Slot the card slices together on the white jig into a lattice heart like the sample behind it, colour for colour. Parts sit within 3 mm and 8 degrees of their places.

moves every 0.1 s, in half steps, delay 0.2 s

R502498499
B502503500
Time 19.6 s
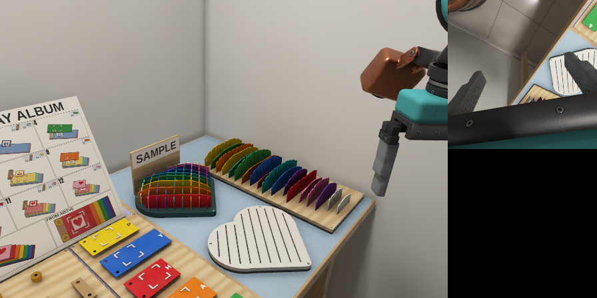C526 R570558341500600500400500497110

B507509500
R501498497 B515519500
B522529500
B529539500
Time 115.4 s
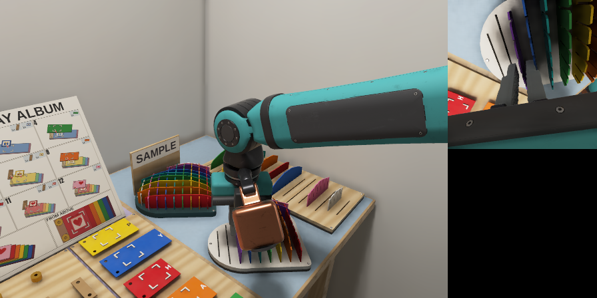C526 R514612383501600500600499507012

hold
R503486496
R503470496
R508440498502502499500
R517422507502506499500
R544432531500518500500
R572458559501530502500
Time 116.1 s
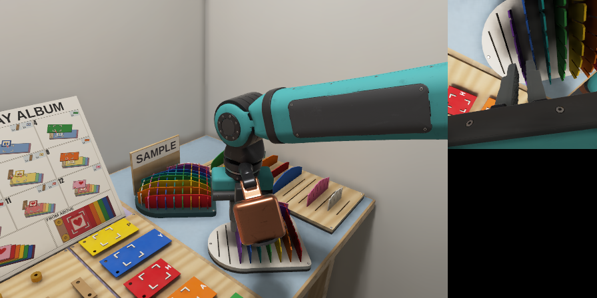C526 R515606383501600501600499506012

R593484578501540502500
R601496585500542500500
R601500585500542500500
R600502587500542500500
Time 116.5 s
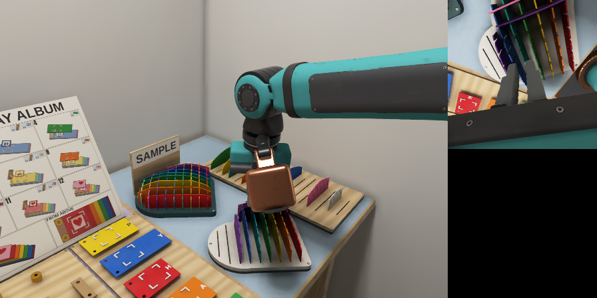C526 R527599394500600500599500488012

R600500587502542499500
R600500587502542499500
R599502586502542499500
R598504584502542499500
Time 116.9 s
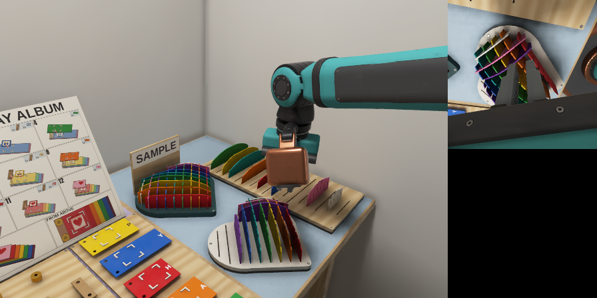C526 R545599409500600500593500463012

R594508579502540499500
R583512572502536499500
R557518549502524499500
R531524524501512497500
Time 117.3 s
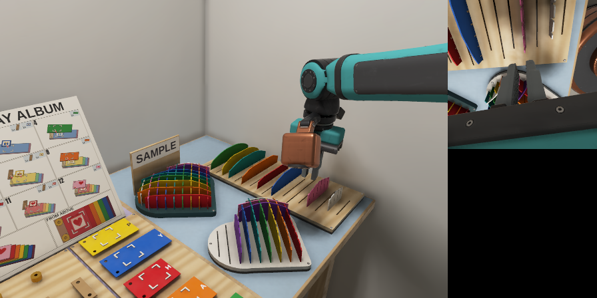C526 R563601426500600500579500439012

R511520508501504497500
hold
hold
R501498497
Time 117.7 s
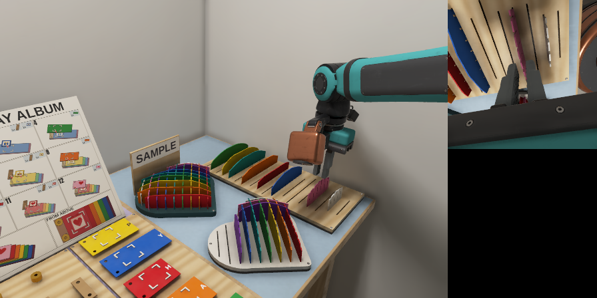C526 R567604429501600500576499435012

hold
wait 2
R502506499
R502516499
R501532497
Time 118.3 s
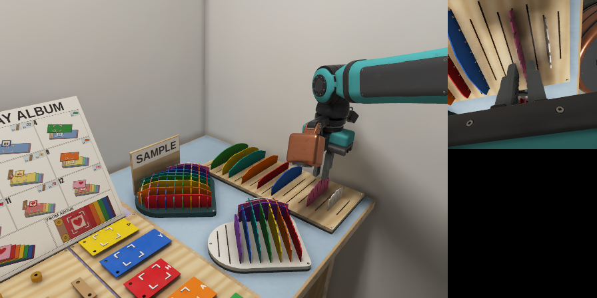C526 R567605429501600500576500435012

R501540497
R501540497
R502530499
R502516499
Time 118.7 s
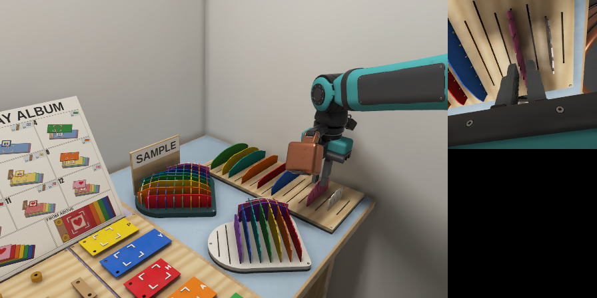C526 R567611429501600500576499435012

hold
hold
hold
R501498497501500502488
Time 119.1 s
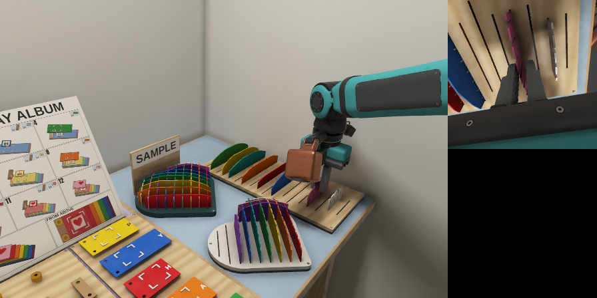C526 R567614429501600500576499435012

hold
hold
hold
hold
hold
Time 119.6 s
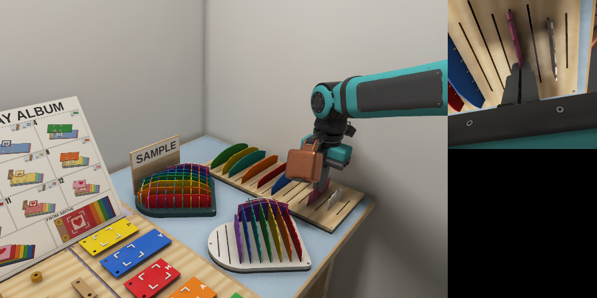C526 R567614429500600501576500435001

R500484500
R500466500
R502434499
R498408496
R485390485500494500500
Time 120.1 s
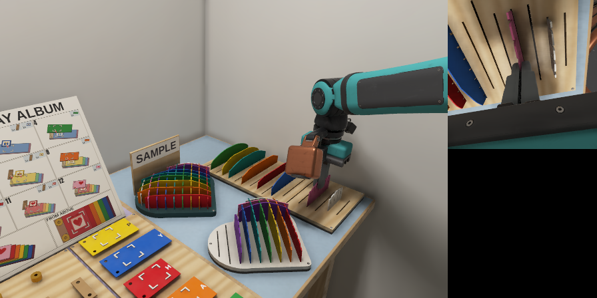C526 R567609429500600500576500435001

R468394469502488499500
R441426448504476498500
R418464430505466497500
R403490418505460497500
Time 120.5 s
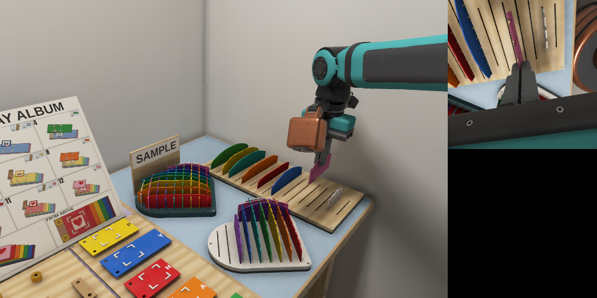C526 R562591425500600501580501440001

R398498414504460498500
R397500412504460500500
R395500413504458500500
R395500413504458500500
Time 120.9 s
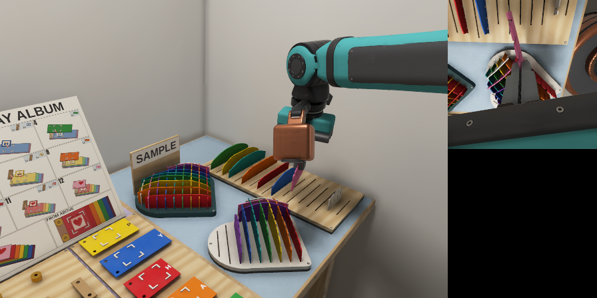C526 R544590410502600505592500461001

R396502415504458500500
R397502412504458500500
R400504413504460500500
R408522420504462500500
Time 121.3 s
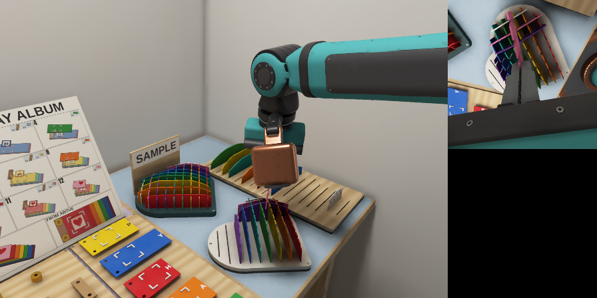C526 R526591395501600509599500486001

R420544434503468501500
R448572457
R474586477498490501500
R495578491
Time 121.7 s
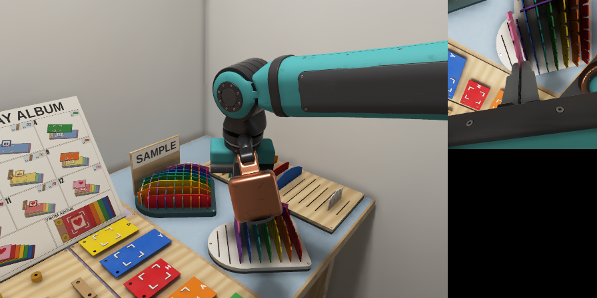C526 R511597383500599512600500506001

R501556497
R502526499
R502510499
hold
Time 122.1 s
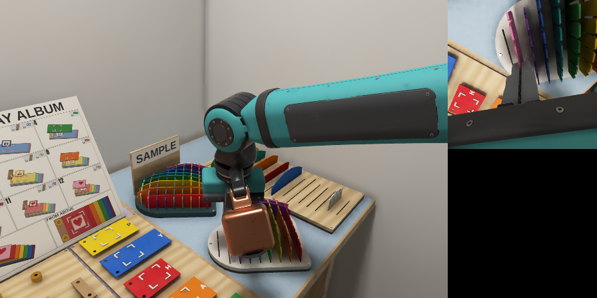C526 R510609382500599511600500507001

hold
R501502497
R499508498502500499500
R497508499
R497504499
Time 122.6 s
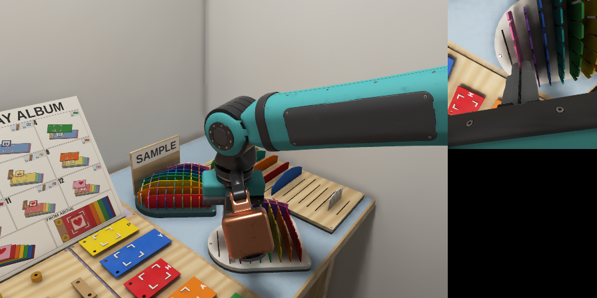C526 R510610382499599511600500507001

R502500499
R505500497
R504500498
R499502498
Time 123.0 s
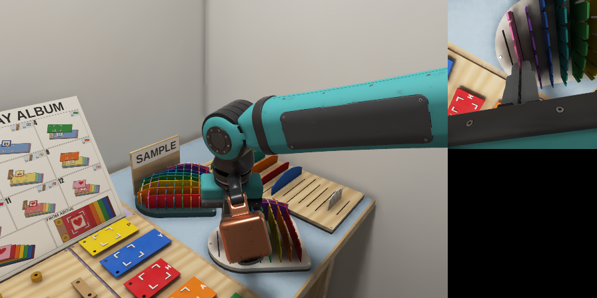C526 R509611382500599511600499507001

R499506498497500499500
R501508497493500499500
R503510501487500500500
R504510503482500500500
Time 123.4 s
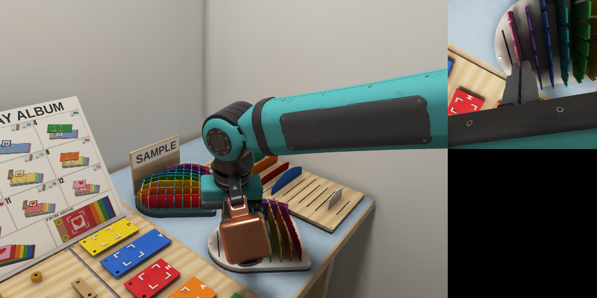C526 R509612382500600509600499507001

R502506504486500499500
hold
hold
hold
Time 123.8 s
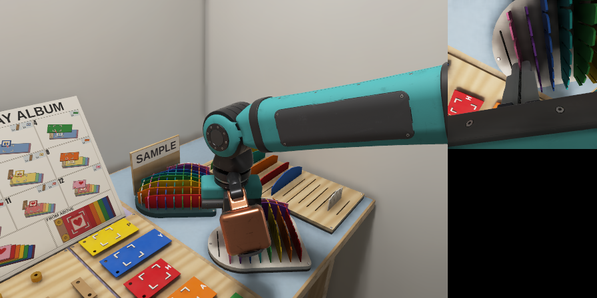C526 R509614383501600501600499507001

R501498497501500502511
hold
hold
hold
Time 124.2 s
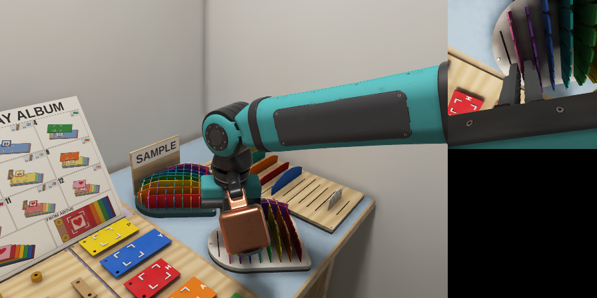C526 R509614383500600501600500507012

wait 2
R504486498
R503472496
R504442495500502500500
R507424501500504500500
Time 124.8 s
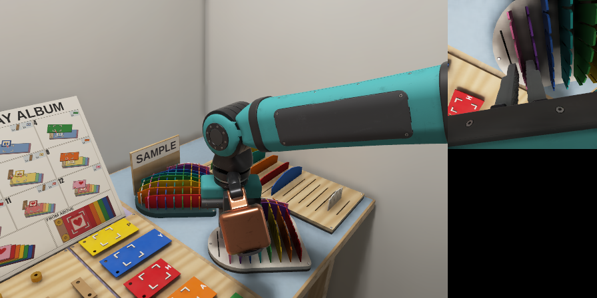C526 R509611383500600501600500507012

R520424526500514500500
R536444556500528500500
R548472579500538500500
R556490588500542500500
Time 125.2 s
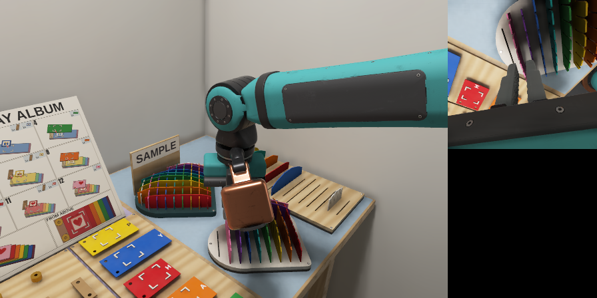C526 R512600387500600501600500499012

R556498590500542500500
R557500592500544500500
R556502593502544499500
R557502592502544499500
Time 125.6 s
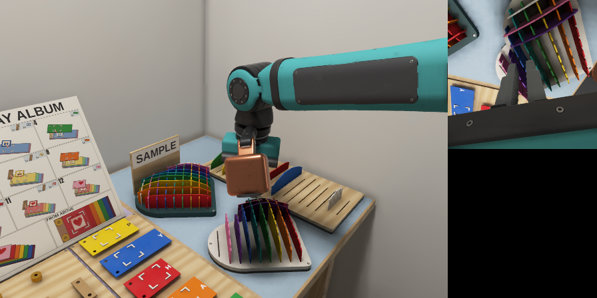C526 R522599403500600500596500473012

R556502590502544499500
R556502590502542499500
R551504584502540499500
R545512573502534499500
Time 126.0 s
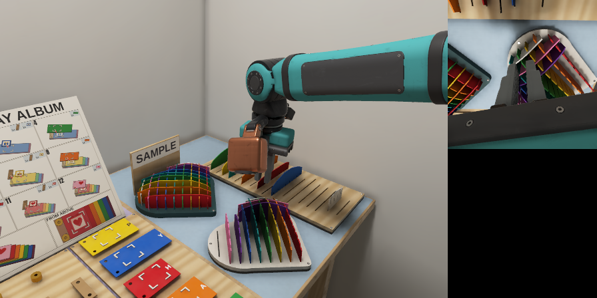C526 R531600419500600500586500448012

R531518549503524501500
R518524525
R505518506
R503508501500500500500
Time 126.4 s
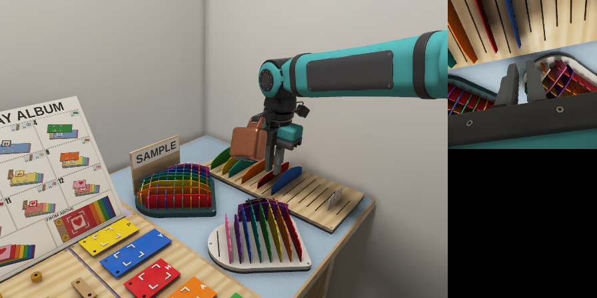C526 R537603430500600500576500435012

hold
hold
hold
R503506496
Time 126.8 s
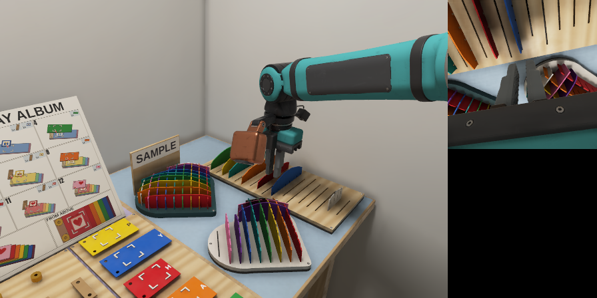C526 R538605430500600500576500435012

R503516496
R502536499
R502552499
R502558499
R504554498
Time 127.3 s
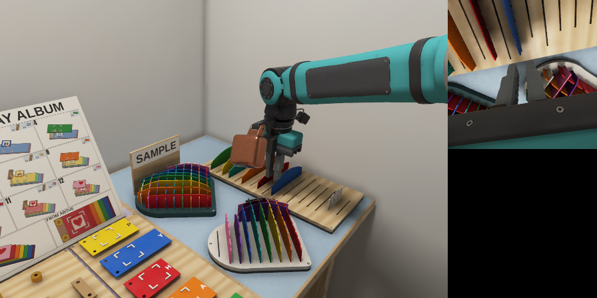C526 R538610430500600500576500435012

R502540499
R502530499
R501514497
hold
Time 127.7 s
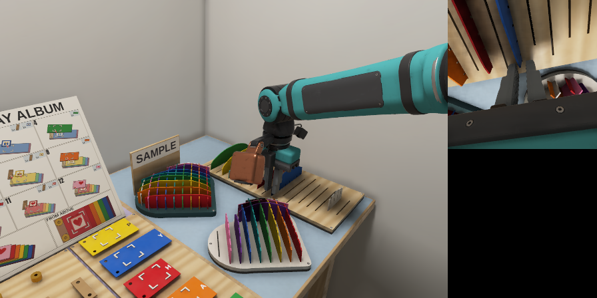C526 R538618430500600500576500435012

hold
R502498499
R502498499500500500488
hold
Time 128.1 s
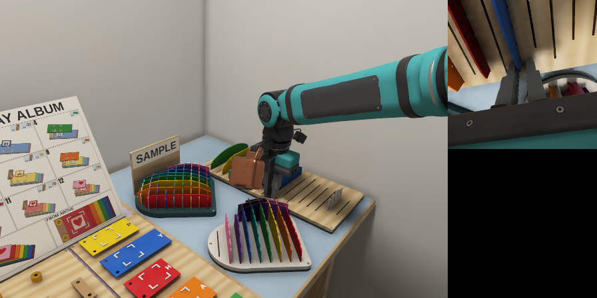C526 R538620430500600500576500435012

hold
hold
hold
hold
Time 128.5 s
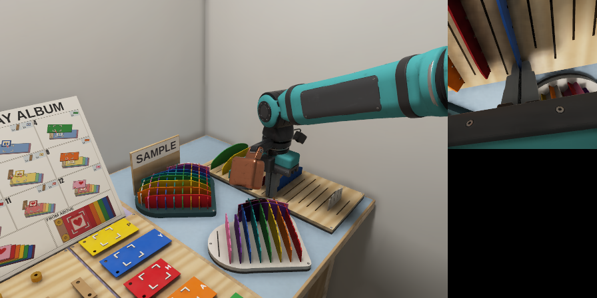C526 R538620430500600500576500435001

R502484499
R502466499
R502434499
R500408496500502500500
R491390487500508500500
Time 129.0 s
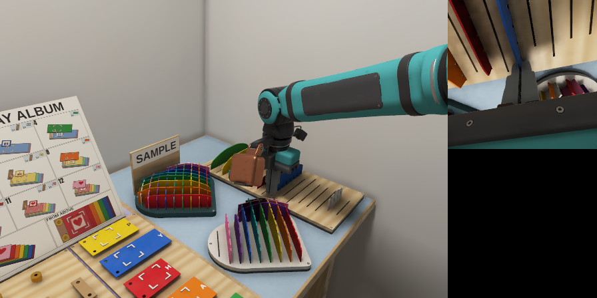C526 R538615430500600500576500435001

R477392474500516500500
R459424456500528500500
R444464441500538500500
R436492434500546500500
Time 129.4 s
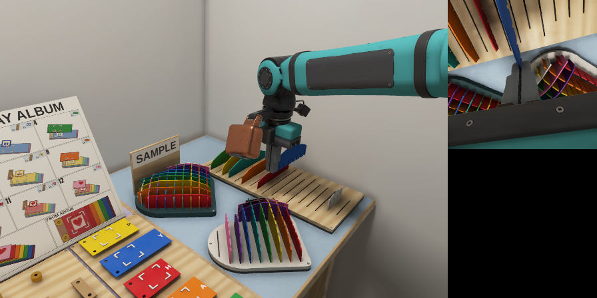C526 R534597427500600500570500428001

R434500431500548500500
R434498431501546502500
R433500429501546502500
R433500429501546502500
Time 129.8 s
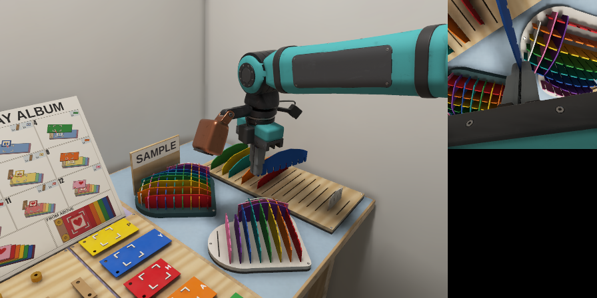C526 R522597415501600500547500411001

R434502431501546502500
R439506435501544502500
R446512440501538502500
R462522457500526500500
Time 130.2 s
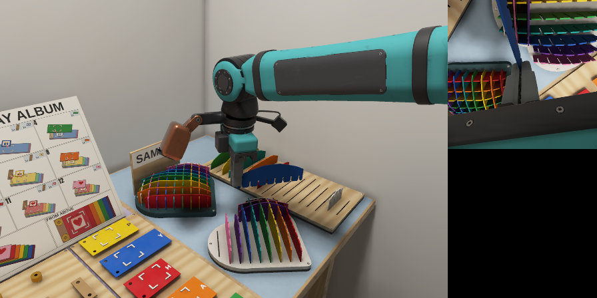C526 R510597403501600501520501402001

R480526474498514501500
R493520490
R501508497499502503500
hold
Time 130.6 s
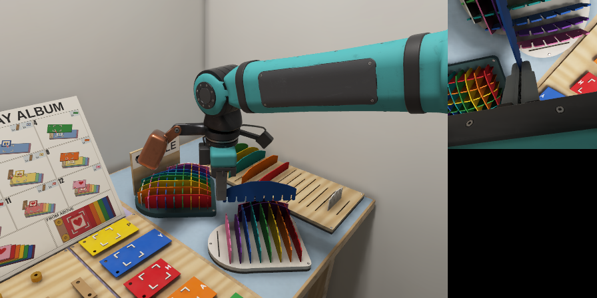C526 R505602397501600500507500400001

hold
hold
R502512499
R502526499
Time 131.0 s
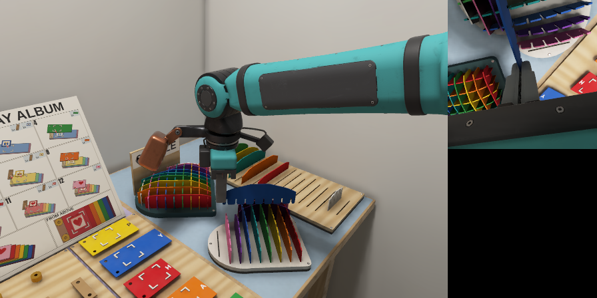C526 R505602397500600501507500400001

R502546499
R502556499
R504556498
R504546498
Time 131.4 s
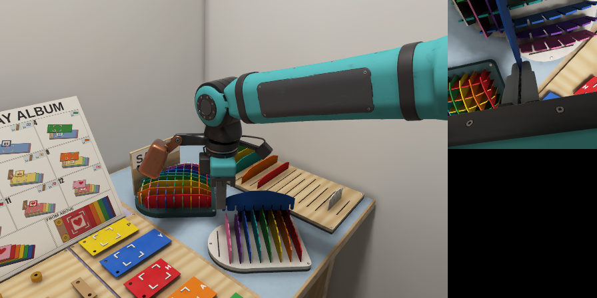C526 R505609397500600500507500400001

R504536498
R502528499
R501514497
hold
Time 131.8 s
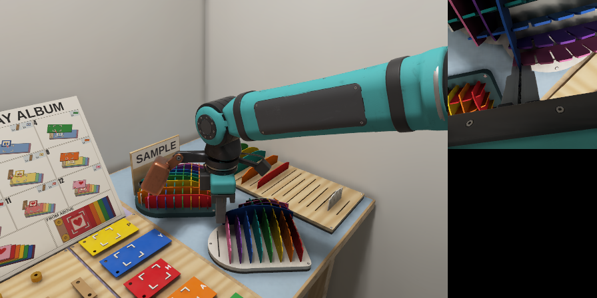C526 R505617398500600500507500400001

hold
R502498499
hold
R502498499500500500511
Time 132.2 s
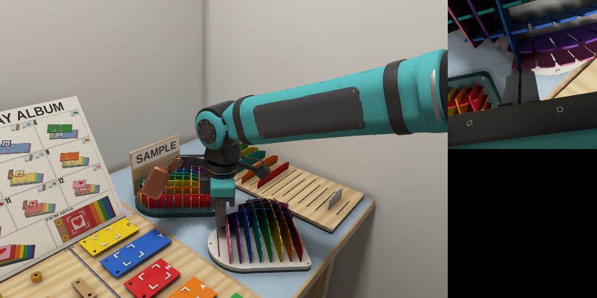C526 R505618397500600500507500400001

hold
hold
hold
hold
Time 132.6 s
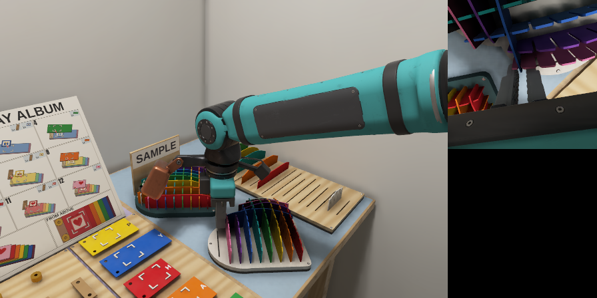C526 R505618397500600500507500400012

hold
R502484499
R501468497
R499438498
R500414500
R509408518500490500500
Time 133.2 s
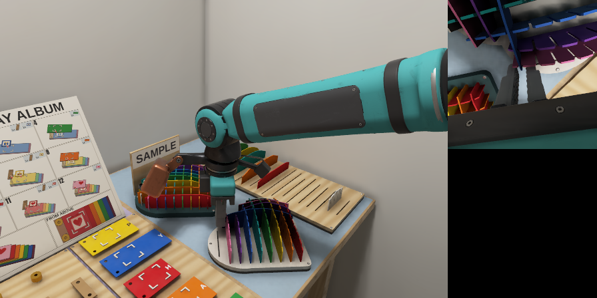C526 R505615397500600500507500400012

R522420538500478500500
R536452560500466500500
R544478572500458500500
R550494578499456498500
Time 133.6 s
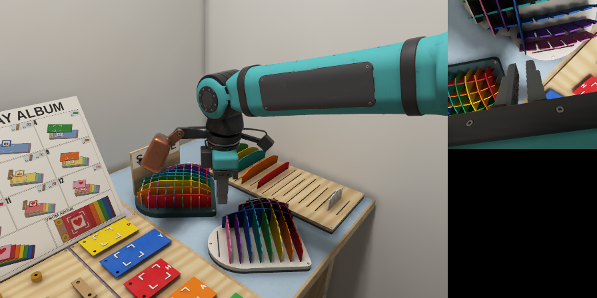C526 R507600402500600500515500401012

R553500579499456498500
R551500579502456499500
R551502579502456499500
R553500579502454499500
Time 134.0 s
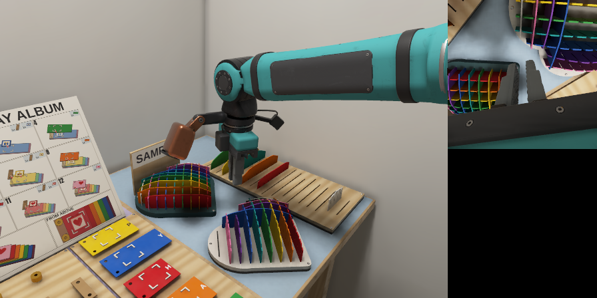C526 R515599415500600500541500409012

R553502579500456500500
R548504574500458500500
R543510565500464500500
R530518543502474499500
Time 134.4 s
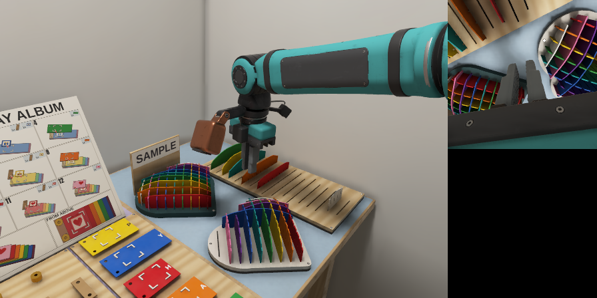C526 R524600430500600500565500424012

R517524523502486499500
R505518506
hold
hold
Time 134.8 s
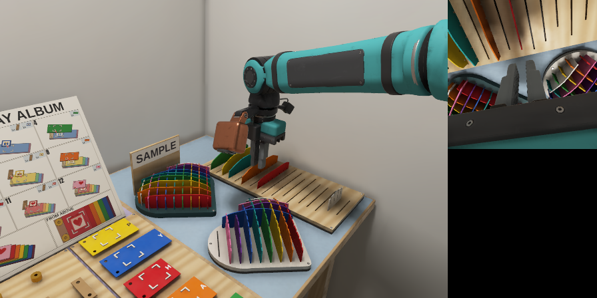C526 R529604438500600500576500435012

R504498498
hold
hold
hold
R502504499
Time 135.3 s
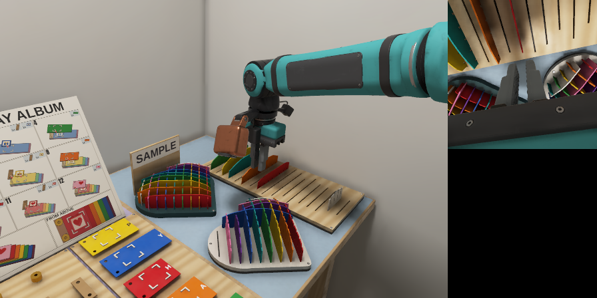C526 R529605438500600501576500435012

R502516499
R502538499
R502554499
R502558499
R502552499498500501500
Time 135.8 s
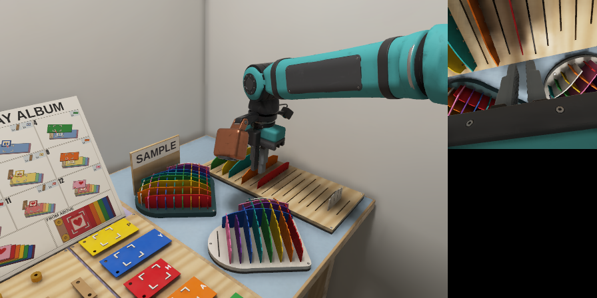C526 R529609438500600501576500435012

R503542496
R502530499
R501514497
hold
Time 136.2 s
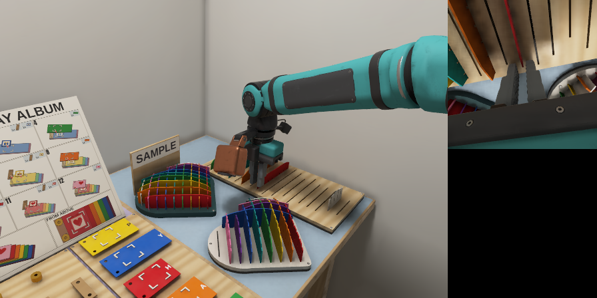C526 R529618438500600500576500435012

R503498496
R502498499500500500488
R502498499
hold
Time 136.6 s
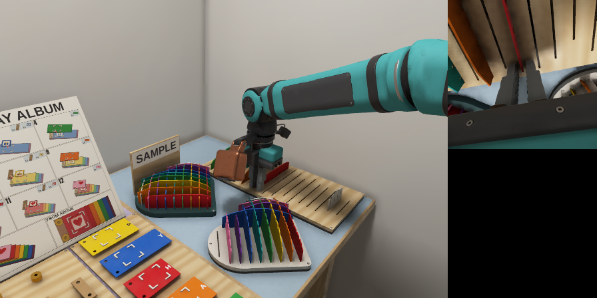C526 R529620438500600500576500435011

hold
hold
hold
R502484499
R502468499
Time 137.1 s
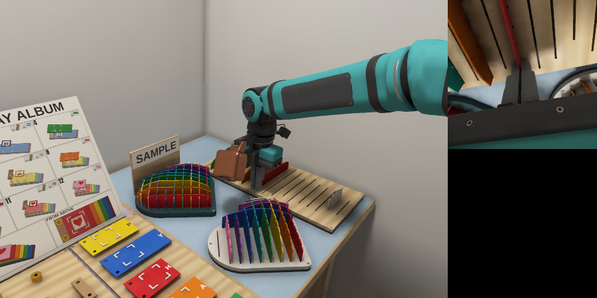C526 R529620438500600500576500435001

R502438499
R502412495
R496392484502504499500
R490392464502512499500
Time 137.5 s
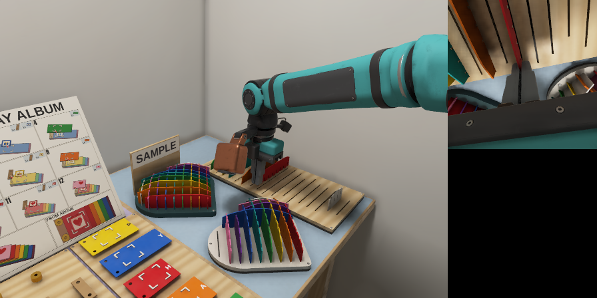C526 R529611438500600500576500435001

R478422432500524500500
R468458401500534500500
R462488380500540500500
R461496374500542500500
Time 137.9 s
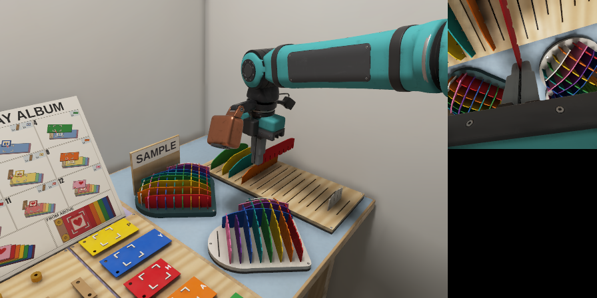C526 R524597425501600500565500424001

R461498374500542500500
R459500375498542501500
R459500375499542503500
R459500375499542503500
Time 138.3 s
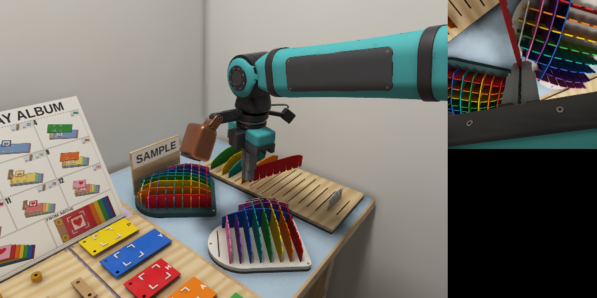C526 R518597406501600500545500411001

R459500375501542502500
R460504376498542501500
R465522394498536501500
R473542415498528501500
